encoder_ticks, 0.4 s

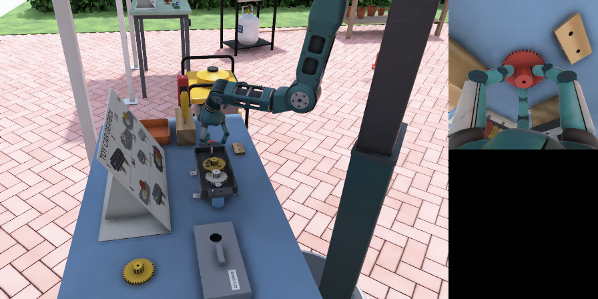R joints -6 0 89 -27 -58 -135, 433 -6 33, 0 0 -100, -86 52 0, 40, tips 0 -28 153, 24 14 152, -24 14 153. Torso joints 831. Base. Camera -162 962 727, 41 -74 -54, -87 -50 1
1981,2044,3064,1743,1386,511,40,0,-28,153,24,14,152,-24,14,153,831,0,0,2048

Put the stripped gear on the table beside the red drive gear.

1932,2014,3277,1775,1219,430,45,0,-31,153,26,15,152,-26,15,153,831,0,0,2048
